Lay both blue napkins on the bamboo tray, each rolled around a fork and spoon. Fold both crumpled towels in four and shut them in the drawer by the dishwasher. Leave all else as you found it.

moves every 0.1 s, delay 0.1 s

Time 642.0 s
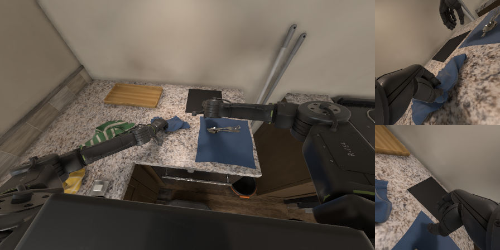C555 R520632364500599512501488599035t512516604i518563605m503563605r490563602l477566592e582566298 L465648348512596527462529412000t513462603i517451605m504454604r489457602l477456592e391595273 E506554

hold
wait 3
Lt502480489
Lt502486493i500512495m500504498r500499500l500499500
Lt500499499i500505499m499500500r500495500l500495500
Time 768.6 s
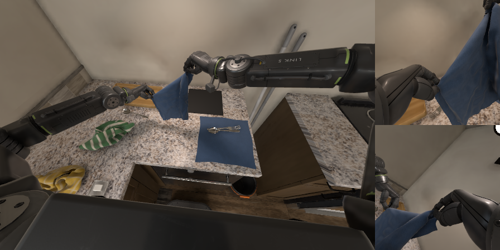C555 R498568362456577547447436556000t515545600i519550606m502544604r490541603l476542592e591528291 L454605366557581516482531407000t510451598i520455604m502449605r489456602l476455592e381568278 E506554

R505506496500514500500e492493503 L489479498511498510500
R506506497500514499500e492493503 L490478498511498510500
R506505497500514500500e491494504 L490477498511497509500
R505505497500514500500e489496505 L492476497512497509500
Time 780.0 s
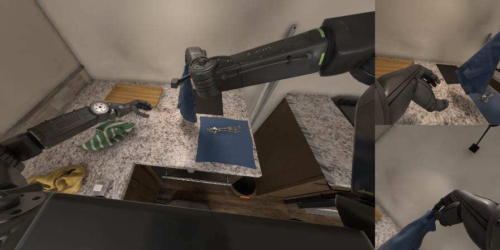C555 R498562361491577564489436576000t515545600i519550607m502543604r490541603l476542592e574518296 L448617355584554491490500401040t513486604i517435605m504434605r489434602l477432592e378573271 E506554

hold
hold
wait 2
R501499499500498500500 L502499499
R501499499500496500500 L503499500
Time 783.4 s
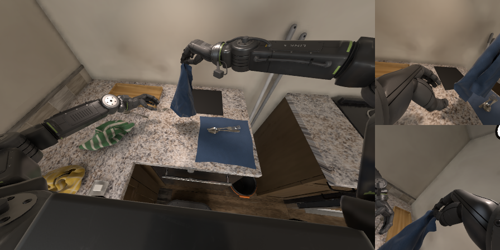C555 R495561364446576535436435542000t515545600i519550606m502543604r490541603l476542592e590529292 L456615363583555491490500401036t513485604i517437605m503436605r490436602l476434592e383575279 E506554

hold
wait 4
L504498497
L509496496
L515494494
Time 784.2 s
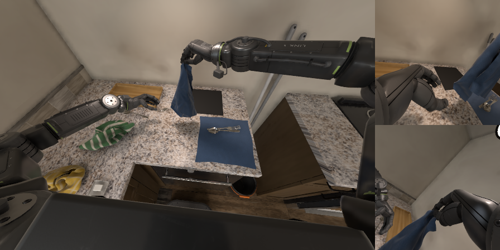C555 R495561364446576535436435542000t515545600i519550606m502543604r490541603l476542592e590529292 L457615363583555491489500401036t513485604i517437605m503436605r490436602l476434592e383575279 E506554

L519492492
L523493491499500499500
L524493491e503491509
L524495492
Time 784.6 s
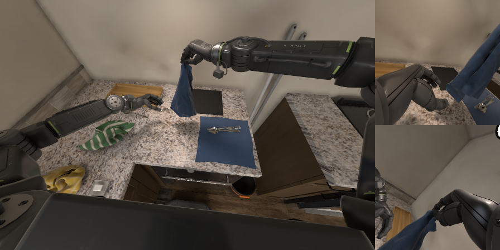C555 R495561364446576535436435542000t515545600i519550606m502543604r490541603l476542592e590529292 L463613361584554491490500401036t513485604i517437605m503436605r490436602l476434592e383573280 E506554

L524496492500500500500
L524498493
L525499493
L525500494
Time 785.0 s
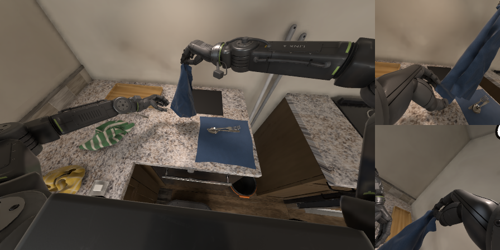C555 R495561364446576535436435542000t515545600i519550606m502543604r490541603l476542592e590529292 L471612359584554491490500401036t513485604i517437605m503436605r490436602l476434592e384570284 E506554

L525500494
L523500494
L521500494
L517500494
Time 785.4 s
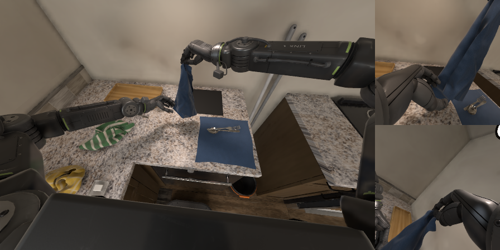C555 R495561364446576535436435542000t515545600i519550606m502543604r490541603l476542592e590529292 L478613357584554491490500401036t513485604i517437605m503436605r490436602l476434592e387567288 E506554

L513500495
hold
hold
hold
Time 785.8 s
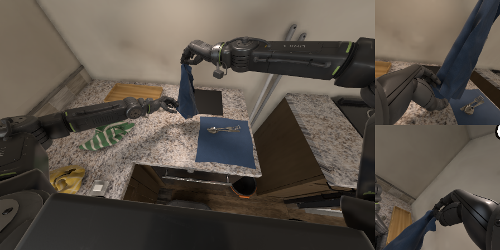C555 R495561364446576535436435542000t515545600i519550606m502543604r490541603l476542592e590529292 L482613356584554491489499401036t513485604i517437605m503436605r490436602l476434592e389570289 E506554

hold
L501499498
hold
hold
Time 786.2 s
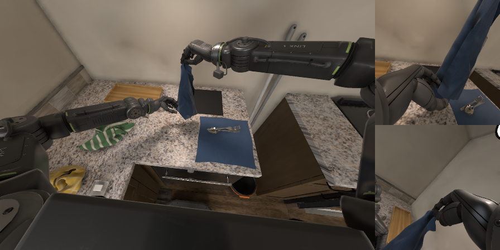C555 R495561364446576535436435542000t515545600i519550606m502543604r490541603l476542592e590529292 L482613356584554491489499401036t513485604i517437605m503436605r490436602l476434592e389570289 E506554

hold
hold
hold
hold
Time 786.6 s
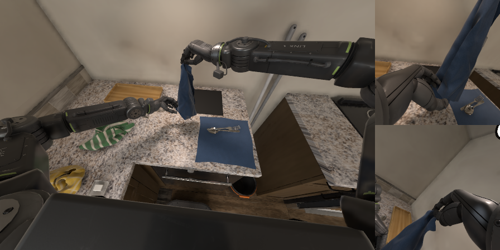C555 R495561364446576535436435542000t515545600i519550606m502543604r490541603l476542592e590529292 L482613356584554491489499401036t513485604i517437605m503436605r490436602l476434592e389570289 E506554

hold
hold
hold
hold
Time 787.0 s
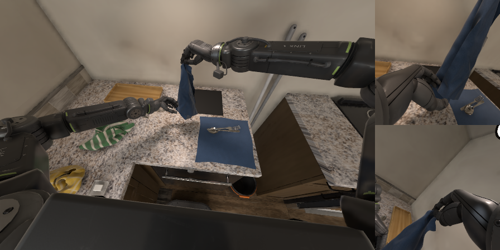C555 R495561364446576535436435542000t515545600i519550606m502543604r490541603l476542592e590529292 L482613356584554491490499401036t513485604i517437605m503436605r490436602l476434592e389570289 E506554

hold
hold
hold
hold
hold
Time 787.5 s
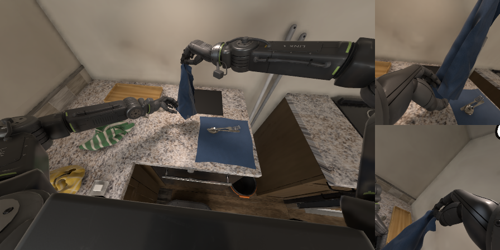C555 R495561364446576535436435542000t515545600i519550606m502543604r490541603l476542592e590529292 L482613356584554491490499401036t513485604i517437605m503436605r490436602l476434592e389570289 E506554

hold
hold
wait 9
Lt500502500i500497500m500498500r500498500l500498500
L502500498t500503500r500497500l500497500
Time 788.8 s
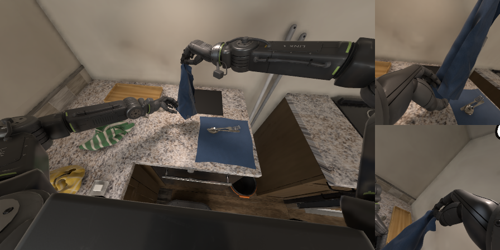C555 R495561364446576535436435542000t515545600i519550606m502543604r490541603l476542592e590529292 L482613356584554491489499401036t513485604i517437605m503436605r490436602l476434592e389570289 E506554

L503500498501499501500t500504500i500496500m500496500r500496500l500496500
L505501498
L507501498
L508501498
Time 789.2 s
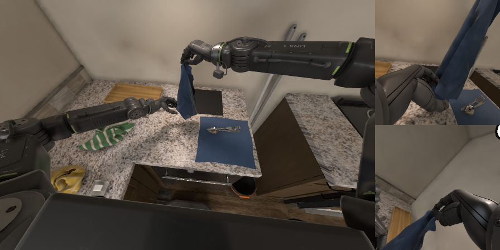C555 R495561364446576535436435542000t515545600i519550606m502543604r490541603l476542592e590529292 L483613356584554492490500400043t513489604i517433605m503432605r489433602l476430592e389572289 E506554

L509501498
L510501497
L509500497
L508499498
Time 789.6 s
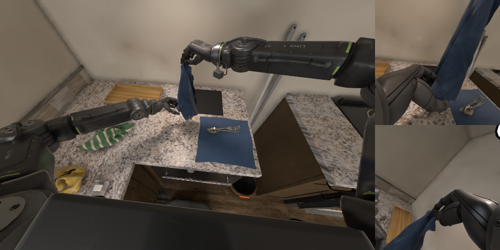C555 R495561364446576535436435542000t515545600i519550606m502543604r490541603l476542592e590529292 L486614356583554492490500400044t513489604i517433605m503432605r489432602l476430592e390574289 E506554

L505499498
hold
hold
hold
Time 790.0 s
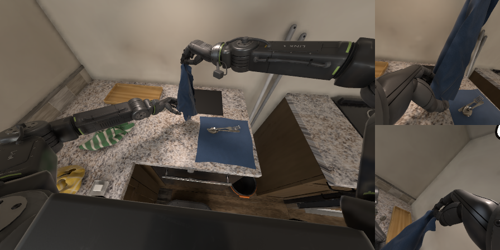C555 R495561364446576535436435542000t515545600i519550606m502543604r490541603l476542592e590529292 L487614356583554492490500400044t513489604i517433605m503432605r489432602l476430592e391576289 E506554

hold
hold
hold
hold
hold
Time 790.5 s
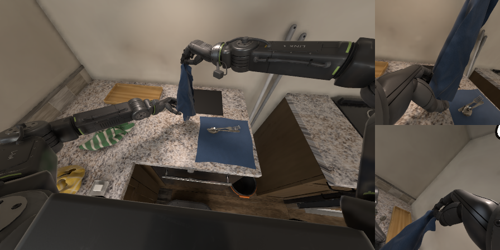C555 R495561364446576535436435542000t515545600i519550606m502543604r490541603l476542592e590529292 L487614356583554492490500400044t513489604i517433605m503432605r489432602l476430592e391576289 E506554

hold
hold
hold
hold
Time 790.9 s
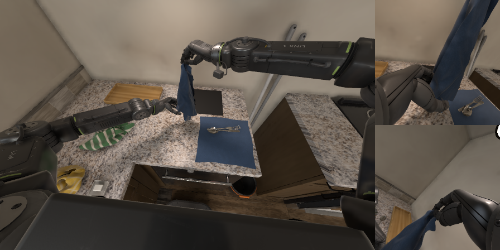C555 R495561364446576535436435542000t515545600i519550606m502543604r490541603l476542592e590529292 L487614356583554492490500400044t513489604i517433605m503432605r489432602l476430592e391576289 E506554

hold
hold
hold
hold
hold
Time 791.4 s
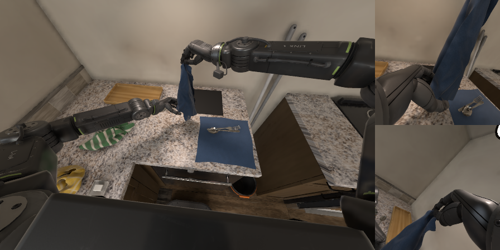C555 R495561364446576535436435542000t515545600i519550606m502543604r490541603l476542592e590529292 L487614356583554492490500400044t513489604i517433605m503432605r489432602l476430592e391576289 E506554

hold
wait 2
L500499498t500499500i500501500m500502500r500501500l500502500
L499499498t500494500i500503500m500501500r500506500l500506500
L498499498t501482497i500509499m500504499
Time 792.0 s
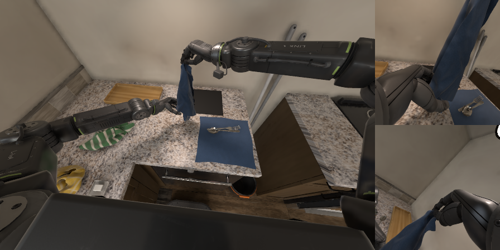C555 R495561364446576535436435542000t515545600i519550606m502543604r490541603l476542592e590529292 L487614355583554492490500400043t513488604i517433605m503433605r489433602l476431592e391576289 E506554

L498499498500501499500t500495500i500504500m500504500r500504500
L497499498t500498500i500504500m500505500r500504500l501504500
L497498498t500501501i500504500r500505500l501505500
L497499498i500505500m500505500r500505500l500505500
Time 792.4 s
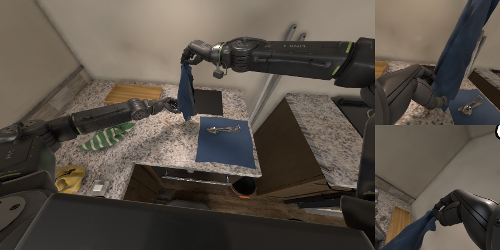C555 R495561364446576535436435542000t515545600i519550606m502543604r490541603l476542592e590529292 L486614355584554491489500401029t513480604i517439605m503437605r489439602l477437592e391575289 E506554

L498498498t500497500i500505500m500504500r500505500l500505500
L499499498t500497500i500504500m500504500r500505500l500505500
L499499498t500497500i500505500m500506500r500505500l500505500
L499500498t500497500i500505500m500504500r500506500l500505500
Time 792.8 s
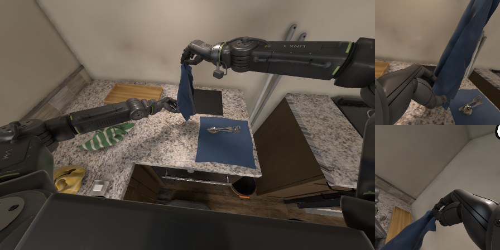C555 R495561364446576535436435542000t515545600i519550606m502543604r490541603l476542592e590529292 L485614355584554491489500401021t513477604i517445605m504442605r489446602l477444592e390574289 E506554

L499499499t500497500i500505500m500505500l500504500
Lt500497500m500505500
L500499499t500496500
Lm500501500l500501500
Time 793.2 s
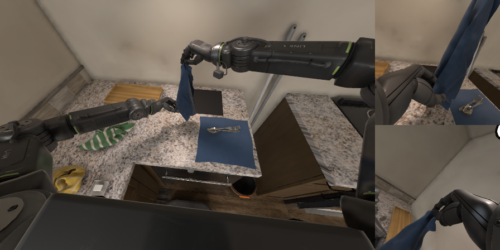C555 R495561364446576535436435542000t515545600i519550606m502543604r490541603l476542592e590529292 L485614355584554491489500401012t513474604i517451605m504449605r489450602l477448592e390573289 E506554

Lt501486495i500509497m500503498r500505500l500505500
Lt503474488i499516494m500507497r500506500l500506500
L500499498t504469483i499519491m500509496
Lt504474485
